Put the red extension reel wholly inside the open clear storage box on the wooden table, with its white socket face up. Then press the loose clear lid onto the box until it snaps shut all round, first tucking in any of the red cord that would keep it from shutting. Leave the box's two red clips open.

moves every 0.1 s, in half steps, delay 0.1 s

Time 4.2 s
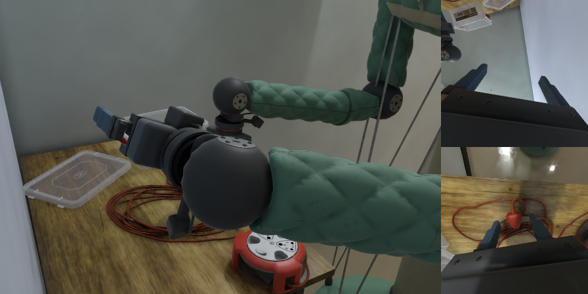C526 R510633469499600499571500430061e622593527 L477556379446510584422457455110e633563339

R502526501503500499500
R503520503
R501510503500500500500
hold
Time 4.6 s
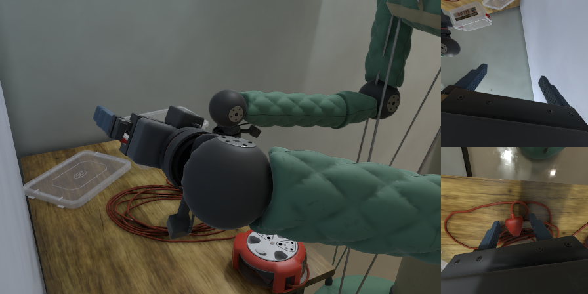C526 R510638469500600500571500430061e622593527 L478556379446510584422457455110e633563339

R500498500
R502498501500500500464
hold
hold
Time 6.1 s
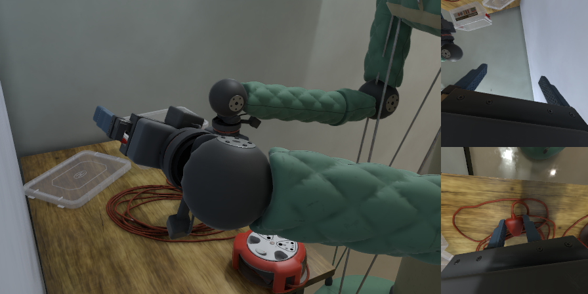C526 R509627470497600499574502433036e620593530 L477556379446510584422457455110e633563339

R475430544498472520500
R472430548498472520500
R471436549498470520500
R468440553500468519500e469498563
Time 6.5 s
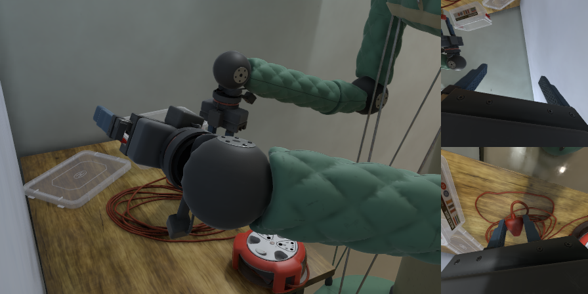C526 R503613479483599496585512449036e616594545 L477556379446510584422457455110e633563339

R466450558501468515500
R463458568504468512500
R462472578508468509500
R459482587508468507500
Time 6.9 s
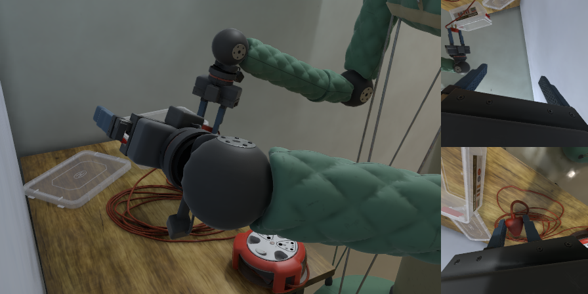C526 R495604492474596493593523471036e609593562 L477556379446510584422457455110e633563339

R457494591511468504500
R458502596515468501500e451474585
R458504596515468499500e453472579
R458506596515468499500e453468579
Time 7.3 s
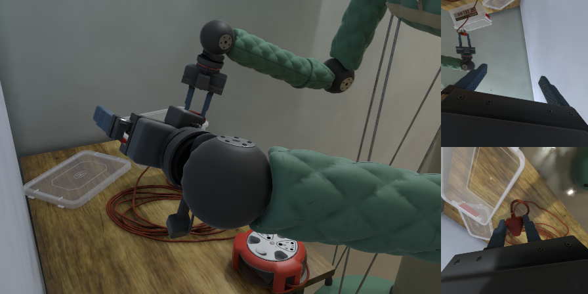C526 R486603512474597496597526496036e600587582 L477556379446510584422457455110e633563339

R456506597515468499500e452464581
R457508598515470499500e458462577
R459506592515472499500e462462570
R466506579513474498500e467466556
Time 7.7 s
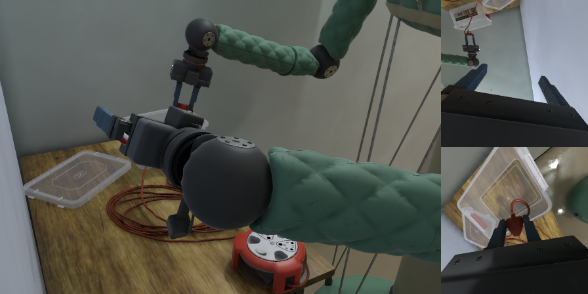C526 R476605532476597501595523521036e593580599 L477556379446510584422457455110e633563339

R475502557509482499500
R486500537504488499500
R496498518
hold
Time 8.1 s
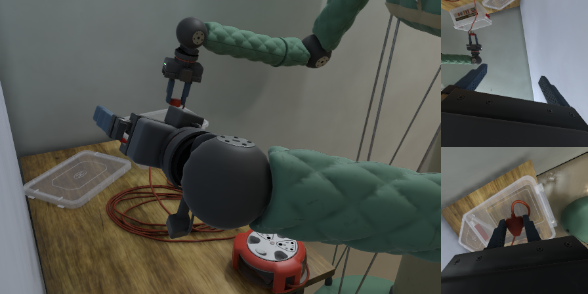C526 R471606543476597504592521534036e590576606 L477556379446510584422457455110e633563339

hold
hold
hold
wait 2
R502498501
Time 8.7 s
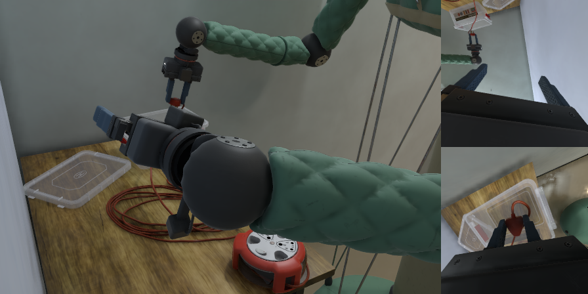C526 R471606543476597504592521534036e590576606 L477556379446510584422457455110e633563339

hold
R502498501
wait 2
R501506504501496496500
R503518505502494488500
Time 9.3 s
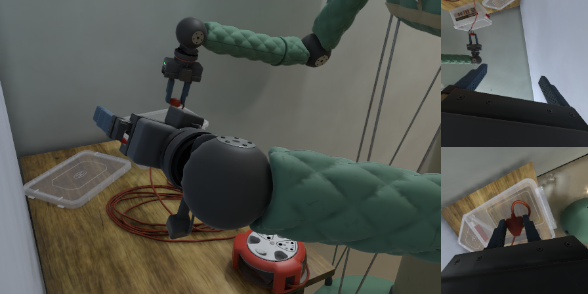C526 R471607543477597504591520535036e590575606 L477556379446510584422457455110e633563339

R504530508502490480500
R503540509502486473500
R504546514501486471500
R506550513501486471500
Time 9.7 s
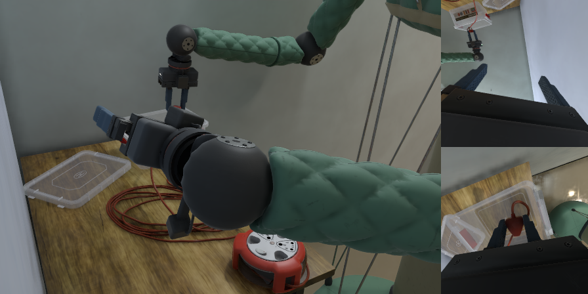C526 R471616544495600504590503544036e583574605 L477556379446510584422457455110e633563339

R507552511502488475500
R507552511502492482500e478502478
R510552509e492506480
R510550508501498498500e501506485
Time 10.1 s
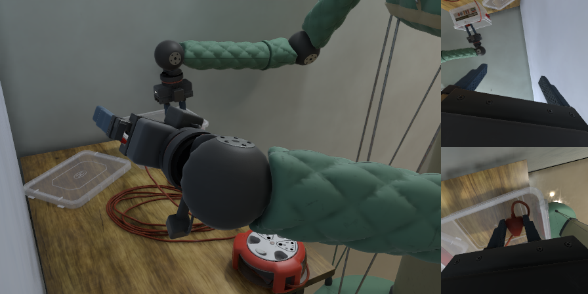C526 R472628546509599506586490549036e580574602 L477556379446510584422457455110e633563339

R508544507
R504536506
R503524503
R501516503
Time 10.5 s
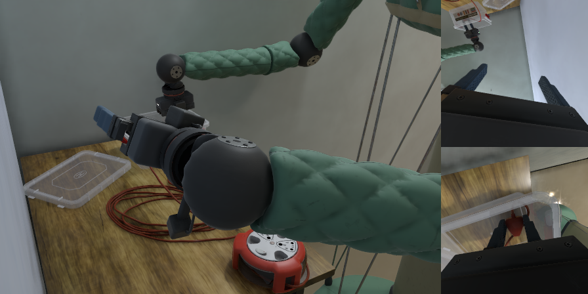C526 R473636547509599506586490550036e582575601 L477556379446510584422457455110e633563339

R501508503
R501500503500500500510
R502500501500500500508
hold
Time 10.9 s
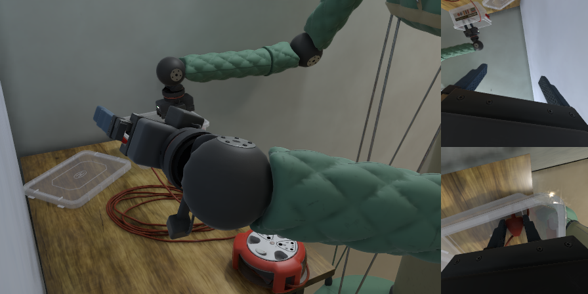C526 R473637547509599506586489550046e582575601 L477556379446510584422457455110e633563339

hold
hold
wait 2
R500498500
hold
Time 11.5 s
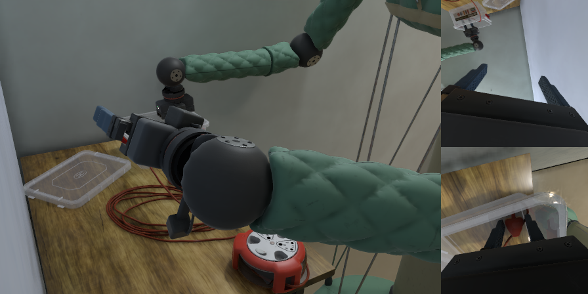C526 R473637547509599506586490550044e581575601 L477556379446510584422457455110e633563339

hold
hold
R501484503 L502506507492504498500
R499468502 L499518515484506492500
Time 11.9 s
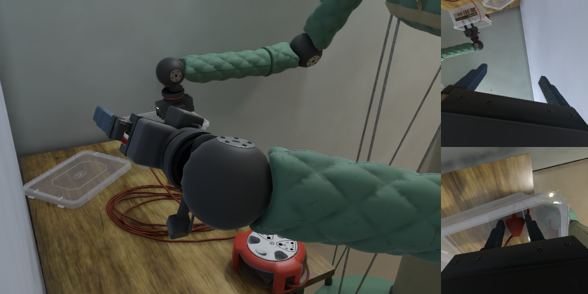C526 R473636547509599506586490550044e581575601 L477557379447512584421456457110e633562338

R498452499 L496532524478508489500
R499440497499502502500 L492548531477510488500
R498424493498510508500 L489562541473512487500
R499414485492522516505e511510491 L487572546471514486500
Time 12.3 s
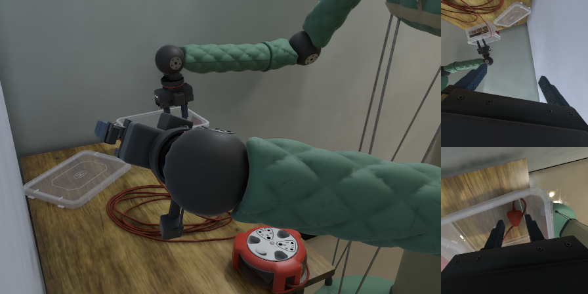C526 R472624546506600505588492547044e580573603 L475567385455530584415457470110e627557333

R506410468488540523500e532526473 L488578551469514486500
R516416451485558527516 L489580551467514485500
R534440429482570523500 L488578549466516482500
R548470417479576518513e575558399 L489578547466516482500
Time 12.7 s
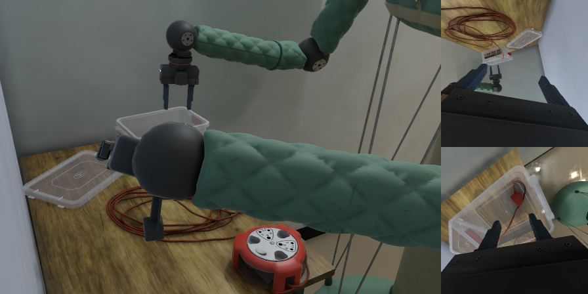C526 R475607535489599496599512510060e591581595 L472585396469554578408463489110e615554332

R557490409475582511500e584560372 L487576546468516483500
R560496406473586504511e587554356 L487576546468516483500
R558504407473588498500e581544343 L487574546468516483500
R556512407473590491511e580532328 L489574547468518483493
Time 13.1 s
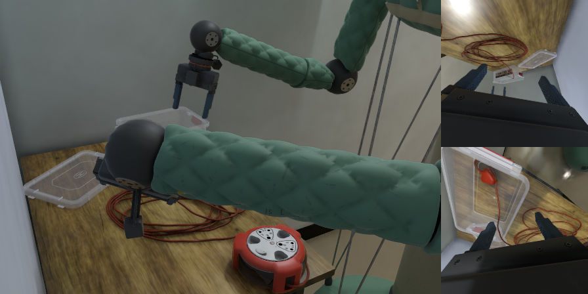C526 R486606518480597488589513456084e606590574 L470600404484571568404473506110e603553334

R548522413475590486500e568516325 L491570541470516484500
R539532412477590482508e558500323 L489568539471516484487
R531548413479590480500e537494363 L489570539473516485500
R520558420482586477506e509494434 L491570535475514486481
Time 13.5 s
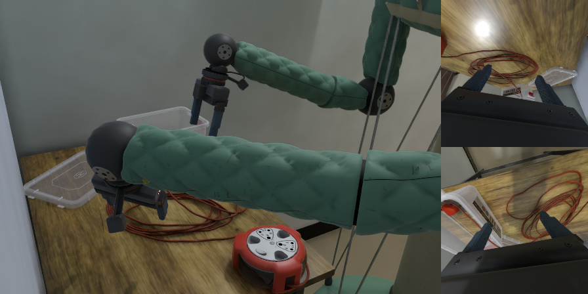C526 R496614496482597484533491406103e625594531 L466618413503586550404489524093e584554345

R512562432484580478500e489498477 L493566529479512487500
R511566441484578478500e483498488 L491566529482510490481
R509562461488568479500e481500500 L491560522489506494500
R507556479489558482500e481498500 L494552519494502498493
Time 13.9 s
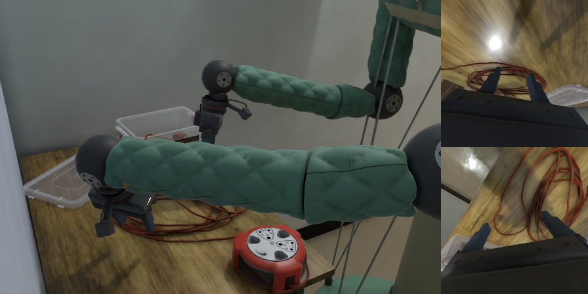C526 R498628483488598482477480405109e624593529 L464633418513591539405500532055e574556355

R505546491494540487500e487498494 L498538514
R505534497496522492500e492498487 L499524510
R502524501499510497500e490500491 L500516506
R501518503 L501514503
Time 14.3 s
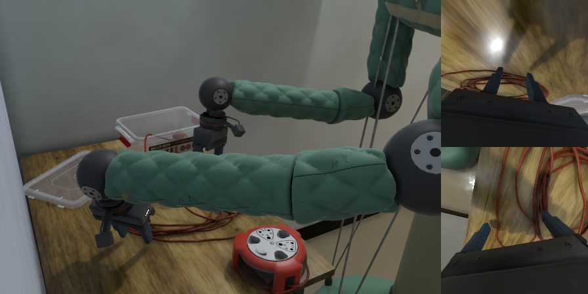C526 R498637482491598482456479412109e625593527 L463640421513591538405500532048e572558359

R501514503 L502512501
R501508503 L499508502
R501504503
hold
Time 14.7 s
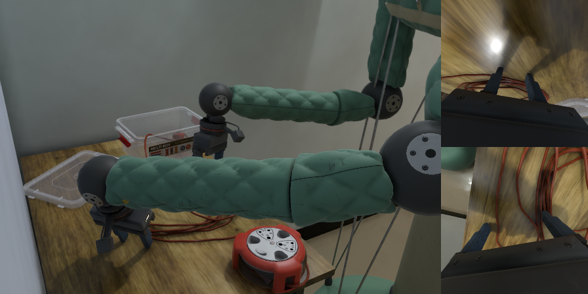C526 R498639482491598482456480412109e625593528 L463642420513591538405500532048e572558360

hold
hold
R494498492e478500503 L507498511502500501500
R487498481e465500510 L510498520504500499500
R483498475e456500517 L514498528504500499500
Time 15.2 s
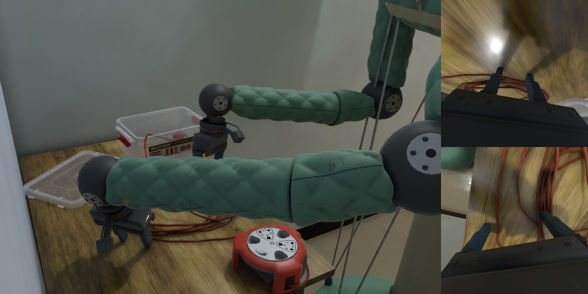C526 R498640481491598482456480412109e624593528 L463642421513591539405500532048e572558360

R481498475e458498507 L516498535505500497500
R478498472 L519498538507500498500
R479498468497500501500 L520500540507500498500
R478494465490500505500 L522500537507498498500
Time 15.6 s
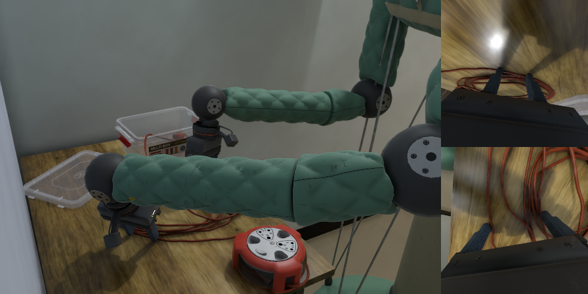C526 R493640475491598482456480412109e616593528 L467642428514589543405500532048e574561362

R476490465482500509500e473498506 L521498538507498498500
R476488465477500511500e472500527 L521498538507500498500
R475486468475498513500e481500519 L520498540507500498500
R476486469475498513500e490500499 L520500540507500498500
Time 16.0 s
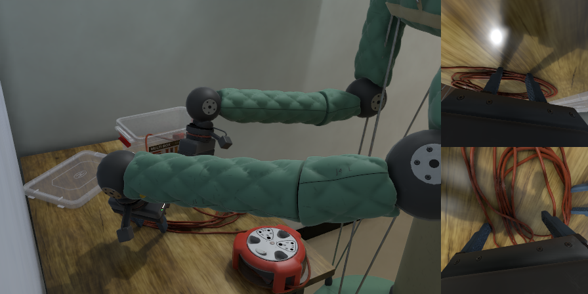C526 R488638468487596474457470415109e613593530 L470642435515587546405500531048e576563364

R477488467477500511500 L520500536507500498500
R482490467482500509500 L520500536507500498500
R483494467489500507500 L518500535507500498500
R486498472 L517500533505500497500
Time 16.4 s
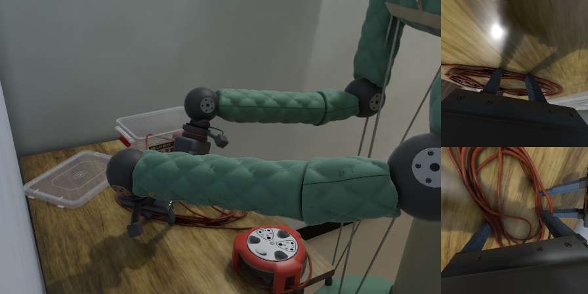C526 R483635461480589460460455420109e612592528 L474642442517585551405500532048e578565366

R489500477 L514500528505500497500
R492504485507498498500e460494508 L510500520507500498500
R500510494518498491500e439494524 L507498511509500497500
R500516500525500487500e436490510 L504498506512500496500
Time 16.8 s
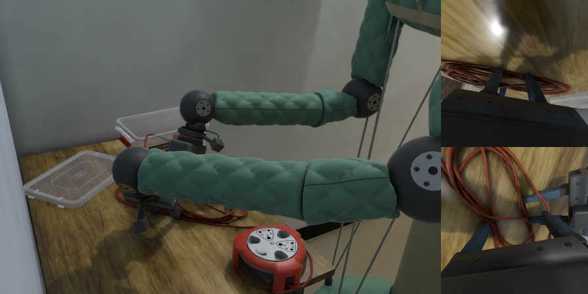C526 R481636456482591463459459418109e605592529 L476641446518582554405500532048e579567368

R502520501530500485500e439486486 L501498503512500496500
R502522501533500483500 L502498501512500496500
R503524503533500483500 L502498501511498497500
R503522503530500485500e434482491 L501498503511498497500
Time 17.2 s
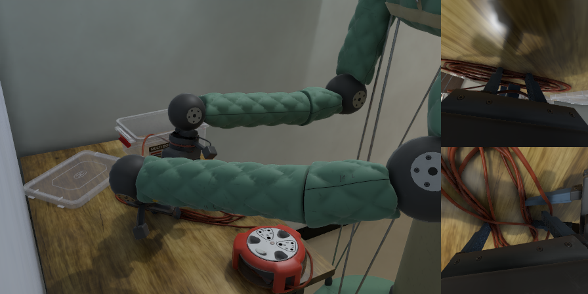C526 R481639456492598484456483412108e594589526 L476641447520576561405500532048e580568369

R505522504527500488500e430482509 L503498503509500497500
R504518506518500491500e449486507
L503500505
hold
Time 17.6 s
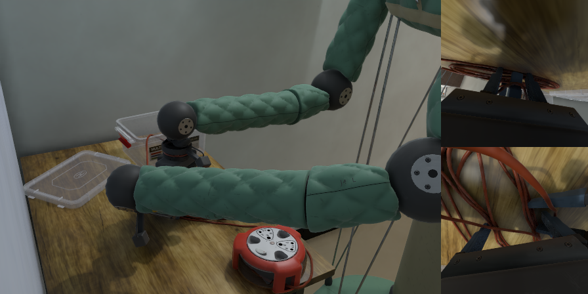C526 R481641456499600498455498411109e587587528 L476641446522572566405500531048e580568370

hold
hold
R505494504503500499500
R506480506500500500500 L503500503
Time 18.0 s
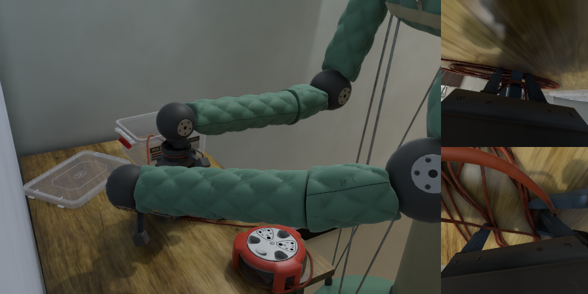C526 R481642456499600498455498411109e587587528 L476641446521572566405500531048e580568370

R508462513496500501500
R510448520492500504500
R513440525490500505500
R514436528490500505500
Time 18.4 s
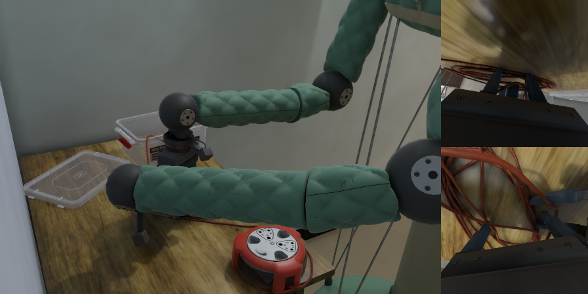C526 R482634459497600494456494411109e591589531 L476641446521573565405500531048e580568370

R510432520491500503500
R505432510493500502500
R503444505 L501500503
R501462503497500501500e485496501
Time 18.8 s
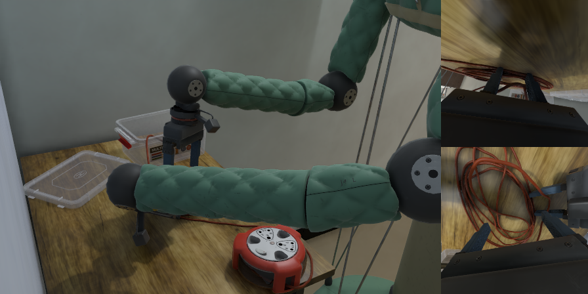C526 R484620462495599488456487411109e593590533 L476641447521573565405500531048e580568370

R501480503
hold
R501496503
hold
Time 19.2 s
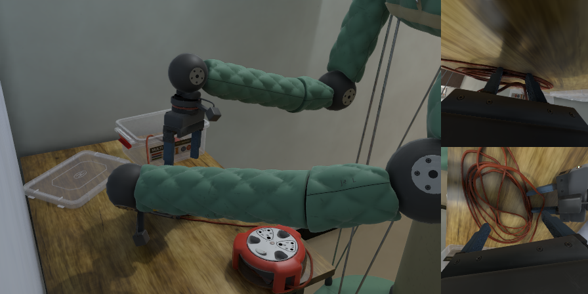C526 R484617462494599487456486411109e592589534 L476641447521573565405500531048e580568370

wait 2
R490496505
R473496510
R452494518
R439496524
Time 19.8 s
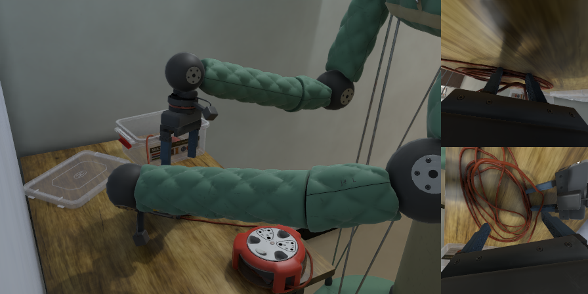C526 R480616463494599487456486411109e588588534 L476641447521573565405500531048e580568370

R435502525
R439512524499502502500
R460532520
R488552517
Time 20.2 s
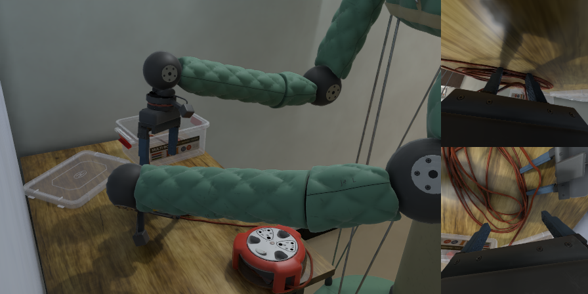C526 R466618468494599487455486412109e580585534 L476641447521572565405500531048e580568370

R513556519
R533546521
R553532526
R565518528497500501500
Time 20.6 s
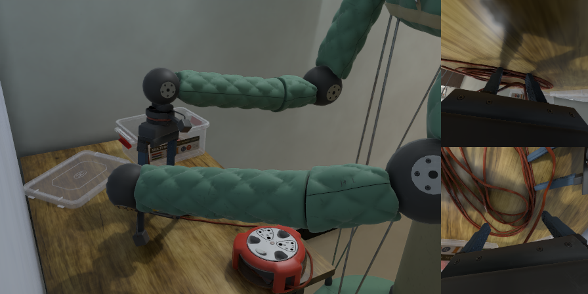C526 R470630472494599487455486412109e587588538 L476641447521572565405500531048e580568370

R572512530497500501500e558518536
R574512531497500501500
R570512529497500501500
R569514527497498501500
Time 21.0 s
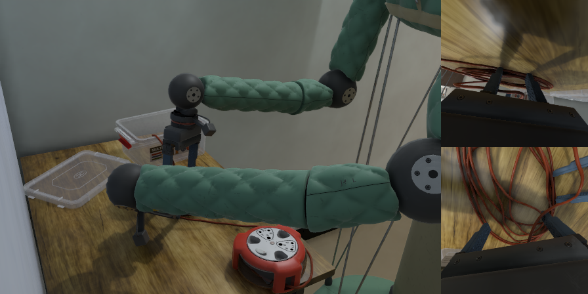C526 R485633478492599486455484412109e602592546 L476641447521573565405500531048e580568370

R547518516492498504500
R525526506487500506500
R509524503
R504518501496500501500
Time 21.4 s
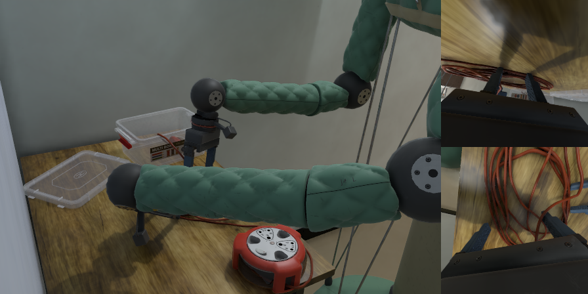C526 R493638480489597479456477413109e612594550 L476641447521573565405500531048e580568370

hold
hold
hold
hold
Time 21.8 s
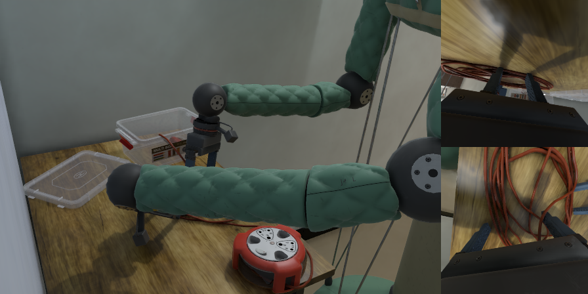C526 R493639480489597479456476413109e612594550 L476641447521573565405500531048e580568370

L508500515497500501500
R502502501 L514500528495500503500
L520500540493500502500
L523500545493500502500
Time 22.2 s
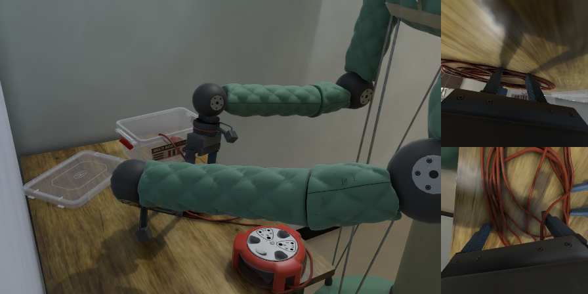C526 R493639480490597479456477413109e612594550 L478641451521575563405500532048e581569370

R501502503497500501500 L524500548492500504500
L526500549492500504500
L526500550
R500502500 L526500550
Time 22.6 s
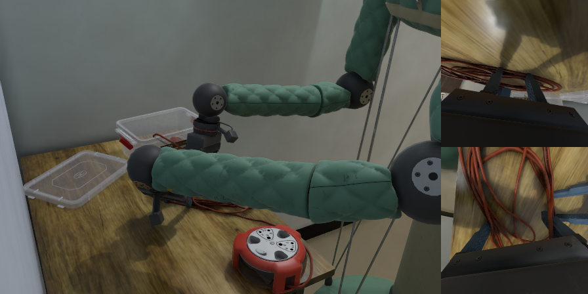C526 R493639480489597479457476413108e612594550 L483641461520578559405500532048e583571372

L524500548
L522500543e497506516
L520500540
R502502501499500502500 L517500533
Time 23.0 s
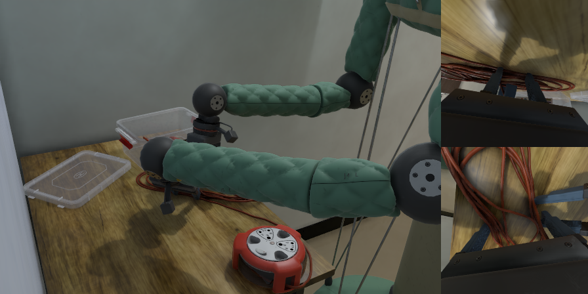C526 R493639480490597479456477413109e611594550 L488641469520578559405500532048e584573375

R501506503505500497500 L510500520503500499500
R501510503513500494500 L504500508505500497500
R501512503518500491500 L502498501509500499500
R501514503520500492500 L501498498511498497500
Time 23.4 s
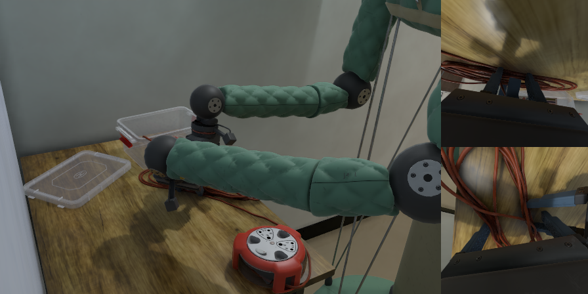C526 R493641480494599488456487411109e608593548 L489641472521576562405500532048e584574376

R502512501518500491500 L501498498509498497500
R501512503518500491500 L501498498507500498500
L500498500504500499500
R500502500
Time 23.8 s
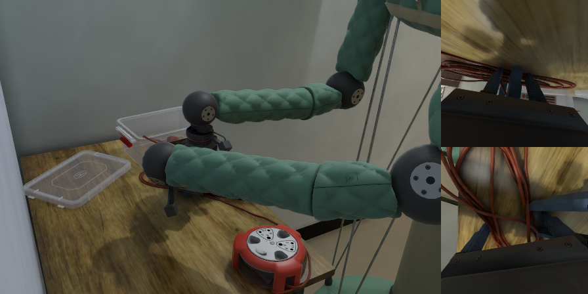C526 R493643481500600500455500411109e602592545 L489641472522571567405500531048e585574377

hold
hold
R502500501500500500460
R502500501500500500460
